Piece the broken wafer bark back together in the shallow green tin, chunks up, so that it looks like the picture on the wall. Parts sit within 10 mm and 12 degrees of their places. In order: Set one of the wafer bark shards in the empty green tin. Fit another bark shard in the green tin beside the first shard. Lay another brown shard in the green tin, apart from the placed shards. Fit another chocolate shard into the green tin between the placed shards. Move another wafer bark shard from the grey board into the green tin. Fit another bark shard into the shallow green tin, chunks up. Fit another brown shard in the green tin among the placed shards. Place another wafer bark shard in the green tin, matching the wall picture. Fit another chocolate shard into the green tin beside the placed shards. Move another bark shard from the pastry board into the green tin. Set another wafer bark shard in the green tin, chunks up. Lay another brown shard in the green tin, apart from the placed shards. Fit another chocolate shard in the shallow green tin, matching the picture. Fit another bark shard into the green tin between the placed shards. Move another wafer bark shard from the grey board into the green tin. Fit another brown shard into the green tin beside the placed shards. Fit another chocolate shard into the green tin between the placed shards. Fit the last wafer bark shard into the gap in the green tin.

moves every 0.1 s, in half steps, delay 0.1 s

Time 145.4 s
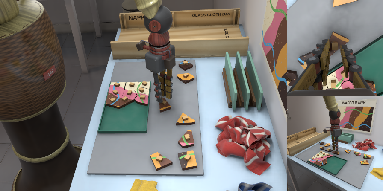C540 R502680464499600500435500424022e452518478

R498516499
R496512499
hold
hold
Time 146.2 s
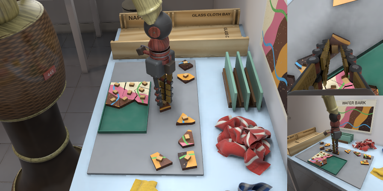C540 R502683464500600501435500424022e454521477

hold
hold
hold
hold
R497482500
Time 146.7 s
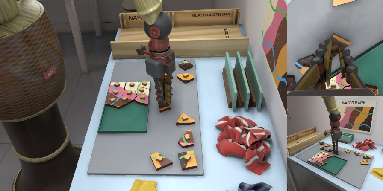C540 R502683464500600501435500424013e454521477

R496468499500502500500
R483456498498514499500
R460458500500532500500
R432464499500558500500
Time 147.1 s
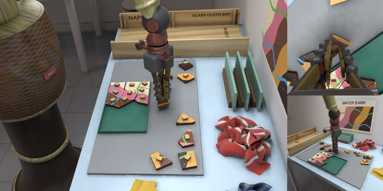C540 R500678464501600500430500429013e452517478

R408474499500580500500
R398484499500590500500
R402494500502586501500
R423506500502568501500
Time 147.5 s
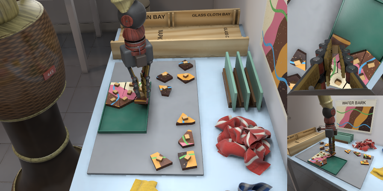C540 R482673463501600500403501476013e443508477

R448514499502548501500
R472522499500528500500
R484524500499514502500
R493516499
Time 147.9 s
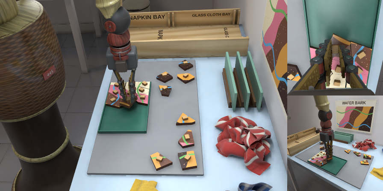C540 R472677463500600500400500507013e441508475

R497504500500500500500
R498496499
hold
hold
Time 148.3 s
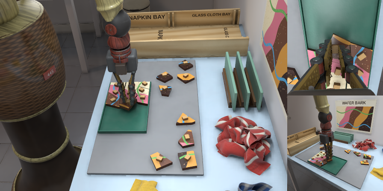C540 R472679463500600500400500507013e442510474

R497500500500498500500
R496504502500496500500
R496506502
R497506500
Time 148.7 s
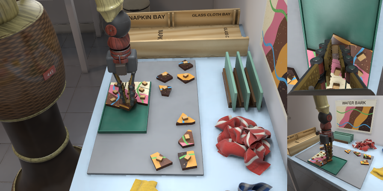C540 R472680464500600500400500506013e442510474

R496506502
R496506505
R496506505
R497504503
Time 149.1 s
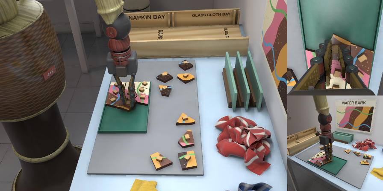C540 R472682464500600500400500506013e443512474

R497502500
hold
hold
hold
R498496499500500500509
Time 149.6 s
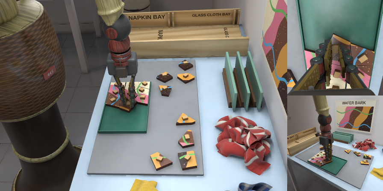C540 R472682464500600500400500506013e444513474

hold
hold
hold
hold
hold
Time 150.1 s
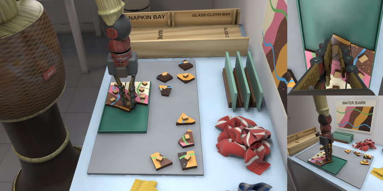C540 R472682464500600500400500506017e444513474

hold
hold
R497490500
R497476500
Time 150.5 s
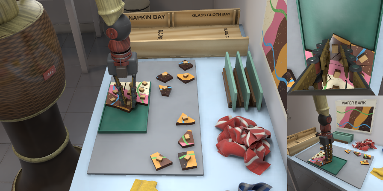C540 R472682464500600500400500506022e443512474

R505464497501506498500
R516464490501516498500
R538472480500530500500
R562486469500548500500
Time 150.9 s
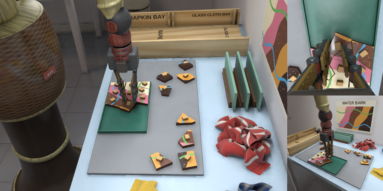C540 R474676463500600500401500513022e441509475

R582496460500564500500
R596498451500576500500
R604496447500584500500
R606496449498586499500
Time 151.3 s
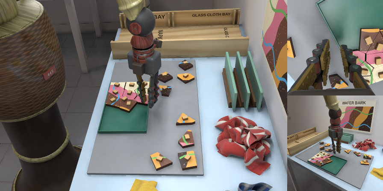C540 R495676454499600500422499563022e448514471

R597496452500580497500
R588494457500572497500
R568498464500558497500
R548502475498540499500
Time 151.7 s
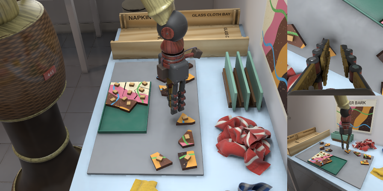C540 R514676445499600501463499593022e454523468

R527506487498524499500
R514504493498512499500
R504502495500506497500
hold
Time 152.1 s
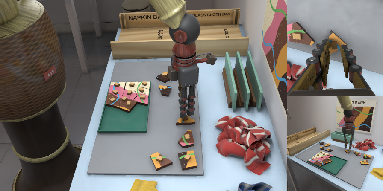C540 R518677443499600500474500596022e456526467

hold
R497496500
hold
hold
R499504502
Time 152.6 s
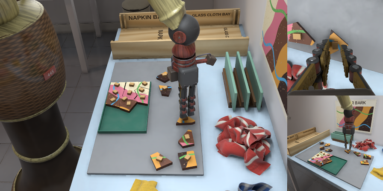C540 R518677443500600500474500597022e456526467

R500512500500502500500
R498520499
R498520499
R497518500
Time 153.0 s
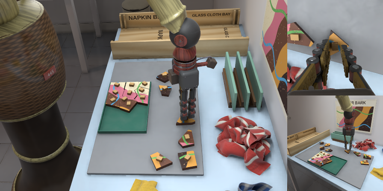C540 R519681443500600500475500597022e457529467

R497512500
hold
hold
R497496500500500500489
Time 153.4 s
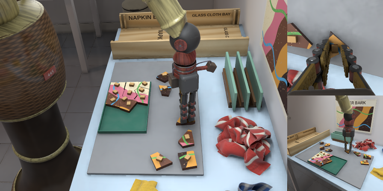C540 R518683443500600500475500597022e457531467

hold
hold
hold
hold
hold
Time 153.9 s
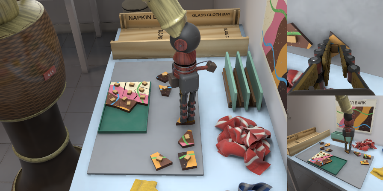C540 R519683443500600500475500597013e458531467

hold
hold
R497482497
R496466499
R485456503498498499500
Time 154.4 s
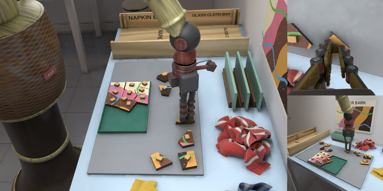C540 R518682443500600500475500597013e457531467

R465458510500494500500
R440466517500488500500
R419474523500484500500
R396486529500480500500
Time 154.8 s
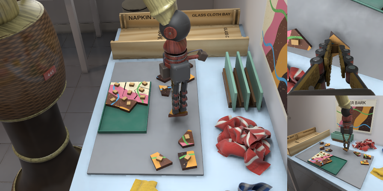C540 R510674445500600500470500595013e453521468

R386492531502478501500
R379496533502476501500
R379498533502476501500
R378498534502476501500
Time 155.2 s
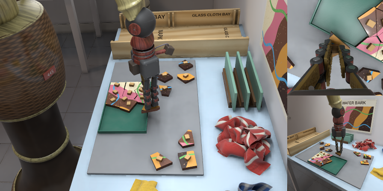C540 R484674452501600500453500588013e442509470

R380498534500476503500
R392498530499478502500
R407498525500482500500
R432506518502488501500
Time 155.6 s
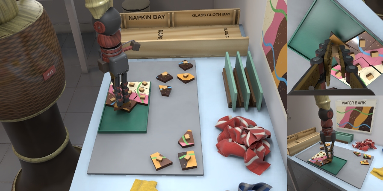C540 R464674458501600499441501581013e436505471

R454514510502492501500
R475522507500494503500
R486524504
R493516502
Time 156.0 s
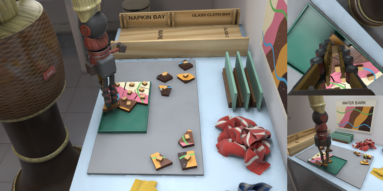C540 R456677460500600500436500577013e434506470

hold
Re511500491
hold
hold
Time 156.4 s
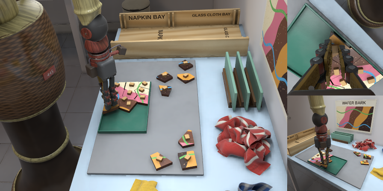C540 R456679460500600500436500577013e436507470

hold
R498500499500502500500
R497502500
R497506500
R499508502
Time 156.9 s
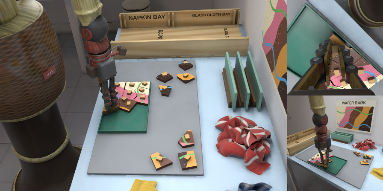C540 R456680460500600500437500578013e436508469

R496508505
R495504506
R495504506
R496504502
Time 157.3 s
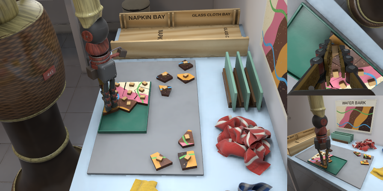C540 R455682461500600500437500578013e437510470

hold
hold
R497498500
hold
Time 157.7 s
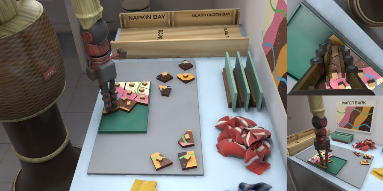C540 R455682462500600500437500578013e438510469

hold
hold
R497498500501502498509
hold
R497498497500500500500
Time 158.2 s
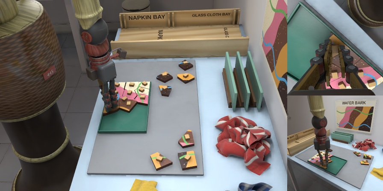C540 R455682462500600500438500578013e437510469

hold
hold
hold
R497490500
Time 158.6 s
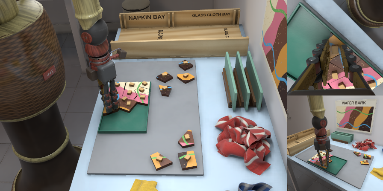C540 R455683461500600500437500578022e438511469

R497478500
R503466497
R512464486
R524470473500498500500
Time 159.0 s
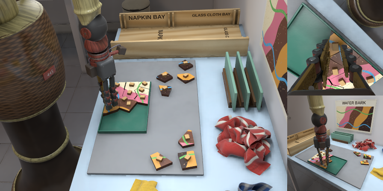C540 R456677461500600500437500578022e435506470

R542484454500496500500
R555494439500494500500
R571498424500492500500
R577498421500492500500
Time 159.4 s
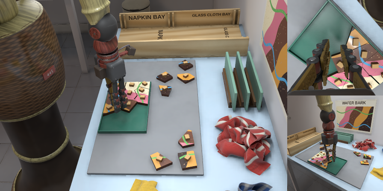C540 R468676449500600500434500575022e437508465

R579496418500492500500
R579496418498492499500
R578496417498492499500
R578496417498492499500
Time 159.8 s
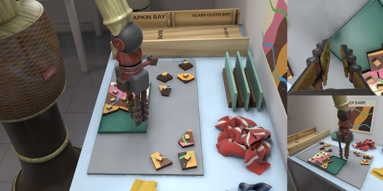C540 R483676435500600501431499572022e440513460

R579496418498492499500
R581496419498492499500
R579496418498492499500
R577496421498492499500
